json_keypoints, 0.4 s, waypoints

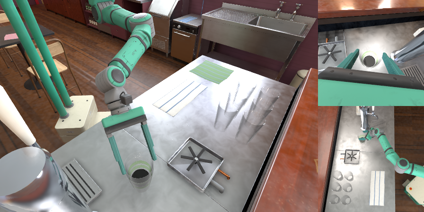R 276 -916 150, 28 -65 -70, -92 -39 0, 91. Camera 312 -1194 641, 6 74 -67, 100 -7 2
{"arm": {"points": [241.8, -837.2, 234.1, 326.9, -893.9, 150.3, 224.9, -937.7, 149.9]}}

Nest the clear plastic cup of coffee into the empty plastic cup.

{"arm": {"points": [242.5, -836.5, 231.4, 343.7, -885.9, 146.6, 207.6, -943.7, 146.9]}}
